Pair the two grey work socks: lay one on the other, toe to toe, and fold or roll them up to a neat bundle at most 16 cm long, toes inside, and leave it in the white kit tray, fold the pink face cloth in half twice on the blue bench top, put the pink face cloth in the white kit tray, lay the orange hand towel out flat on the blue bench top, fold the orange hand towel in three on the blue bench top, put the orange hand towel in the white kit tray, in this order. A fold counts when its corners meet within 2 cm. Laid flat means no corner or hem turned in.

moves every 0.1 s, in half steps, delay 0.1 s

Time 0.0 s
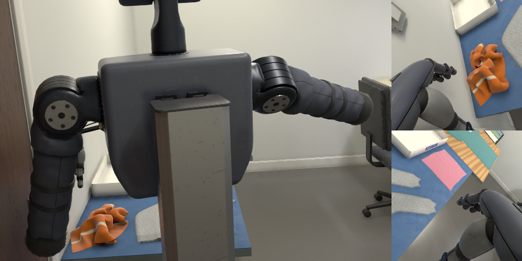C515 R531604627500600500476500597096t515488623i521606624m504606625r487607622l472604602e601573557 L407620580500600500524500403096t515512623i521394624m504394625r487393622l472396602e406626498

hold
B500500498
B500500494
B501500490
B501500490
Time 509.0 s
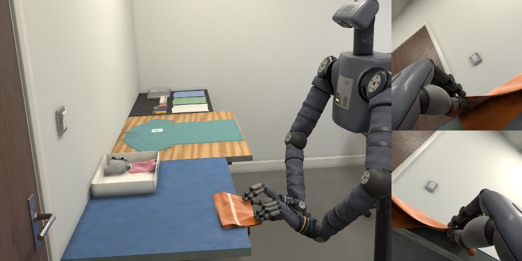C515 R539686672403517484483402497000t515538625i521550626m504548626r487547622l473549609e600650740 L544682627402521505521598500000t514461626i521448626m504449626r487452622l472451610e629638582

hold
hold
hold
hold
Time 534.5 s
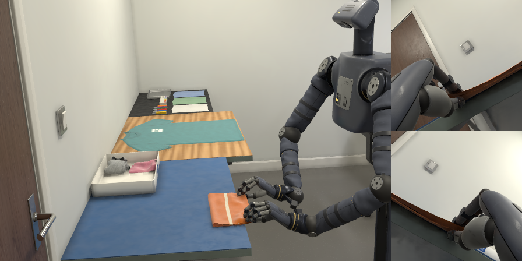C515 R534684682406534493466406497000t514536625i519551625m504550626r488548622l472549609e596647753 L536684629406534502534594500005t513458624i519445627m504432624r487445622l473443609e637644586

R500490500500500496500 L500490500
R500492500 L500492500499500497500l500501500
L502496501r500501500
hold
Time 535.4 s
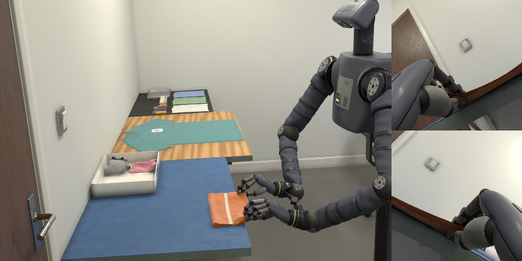C515 R534681682409540493460408497000t514536625i519551625m504550626r488548622l472549609e593645757 L535681629408540502540592499005t514459624i521446627m504432624r487446622l473443609e639641581

R486452501503502471500 L484448500498500471500e503464460
R483444502502502469500 L481444501498502468500
R481444501503500467500 L479444500499502467500
R477446500503500467500 L477444500499500467500
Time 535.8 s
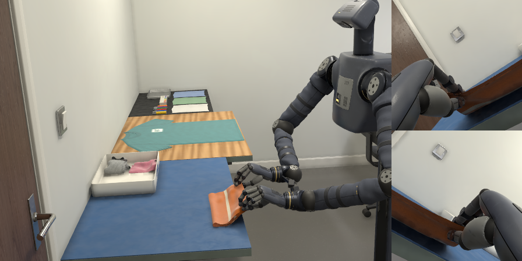C515 R531671682420559495441419496000t514536625i519551626m504550626r488548622l472549609e589640764 L532671629419559502559581498005t514459624i521446627m504432624r487446622l473443609e638633573

R474448501501500466500e470466515 L474446501499500467500
R471450502501500466500e466464510 L471450502500500465500
R469450501503500467500e466466506 L469452501500500465500
R469450501503500467500e468466500 L471452502500500465500
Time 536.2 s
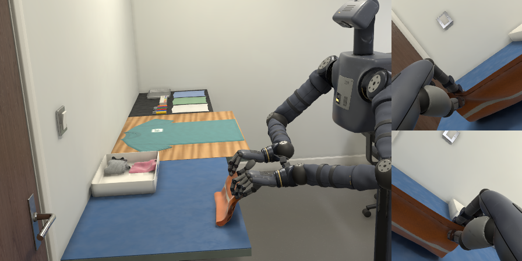C515 R526660682437578496422437494000t514536625i519551626m504550626r488548622l472549609e582632767 L527660629437578502578563498005t514459624i521446627m504432624r487446622l473443609e629623569

R471448502501500466500e467462497 L471448502500500465500
R471444502501500466500e465458493 L471446502500500465500
R468440502503500467500 L470442503500500465500
R467440504503500467500 L470442503498502464500
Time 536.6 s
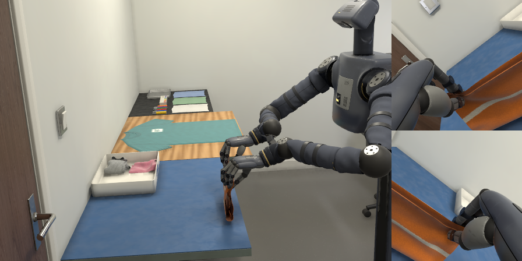C515 R520649682459591497409459493000t514536625i519551626m504550626r488548622l472549609e574623765 L521649629459591501591541498005t514459624i521446627m504432624r487446622l473443609e616611568

R470444503502500469500 L469444505499502467500
R477452503502500473500 L475452504499500474500
R485464503502500480500 L484464504499500481500
R492482502501500491500 L492480502
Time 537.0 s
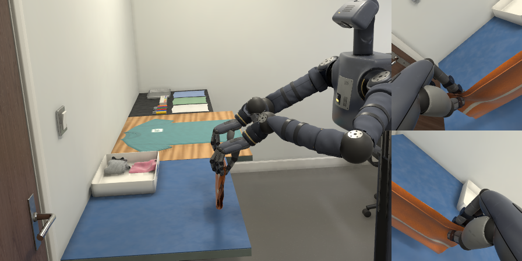C515 R515638683480598499402480493000t514536625i519551626m504550626r488548622l472549609e569616761 L515638630480598500598520497005t514459624i521446627m504432624r487446622l473443609e605603571

R498494499499500497500
L501500498500500500500
hold
L500500500
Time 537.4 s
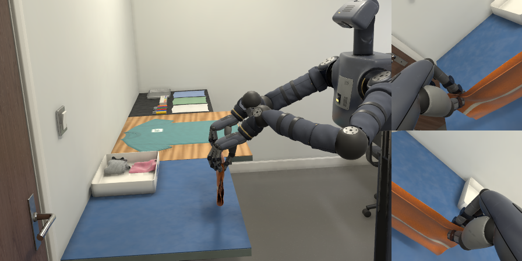C515 R514636683483598499402483492000t514536625i519551626m504550626r488548622l472549609e568615761 L515636630483598501598517497005t514458624i521446627m504432624r487446622l473443609e604603572

hold
hold
hold
hold
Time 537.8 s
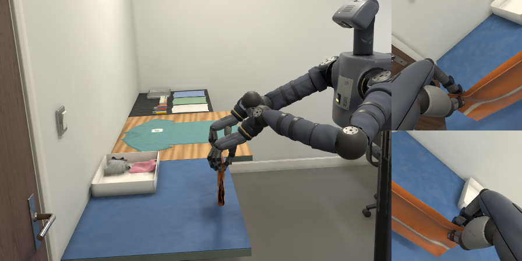C515 R514636683482598499402482492000t514536625i519551626m504550626r488548622l472549609e568615761 L515636630482598500598518497005t514458624i521446627m504432624r487446622l473443609e604603572

hold
hold
hold
hold
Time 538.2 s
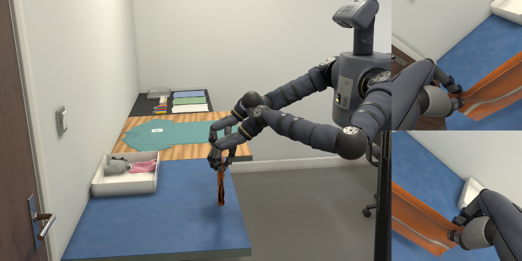C515 R514636683482598499402482492000t514536625i519551626m504550626r488548622l472549609e568615761 L515636630482598501598518497005t513458624i521446627m504432624r487446622l473443609e604603572

hold
hold
hold
hold
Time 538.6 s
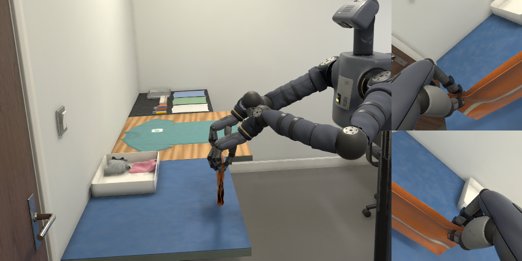C515 R514636683482598499402482493000t514536625i519551626m504550626r488548622l472549609e568615761 L515636630482598501598518497005t513458624i521446627m504432624r487446622l473443609e604603572

hold
B501500497
B505500488
R499500502 B510500475
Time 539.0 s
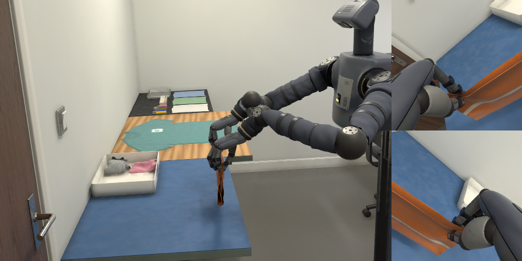C515 R514636685482598499402482494000t514536625i519551626m504550626r488548622l472549609e568615762 L514636632482598501598518495005t514458624i521446627m504432624r487446622l473443609e602603572

R495502504 L497502505 B515500462
B519499451
R497502505 B523499442
Lt504479491 B526498435
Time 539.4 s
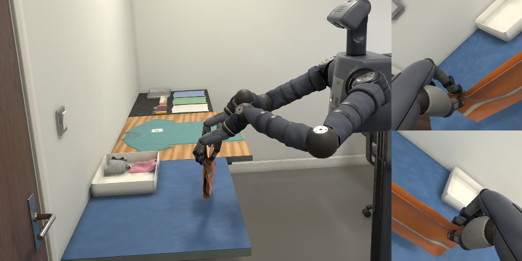C515 R506636706482598502402482508000t514536625i519551626m504550626r488548622l472549609e571615775 L498636654483598503597518482005t514458624i521446627m504432624r487446622l473443609e577603582

R501500503 L499498502 B528498429
B529498427
R501500503 B530498426
B529498427
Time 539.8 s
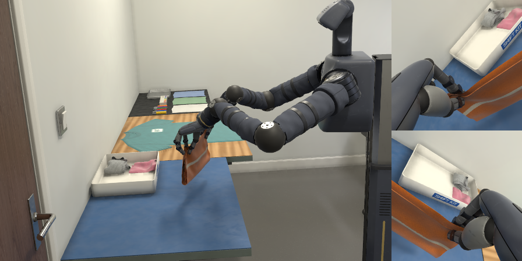C515 R500636741483598505406482529000t514536625i519551626m504550626r488548622l472549609e580615793 L481636692484598507590517460004t514458624i521446627m504432624r487446622l473443609e542603605

B528498431
B525498437
B522499445
B518499455
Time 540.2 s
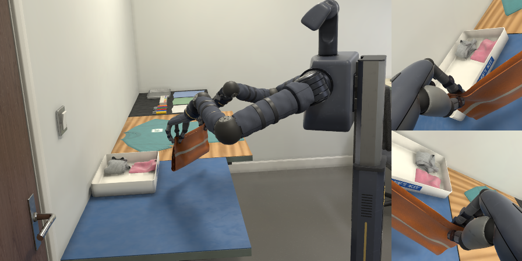C515 R502636773485598508414483547000t514536625i519551626m504550626r488548622l472549609e590615808 L474636728486598510581517444004t514458624i521446627m504432624r487446622l473443609e516603630

R502498497 B514499465
B509499477
R500498496 L501498494 B504499491
B504500506
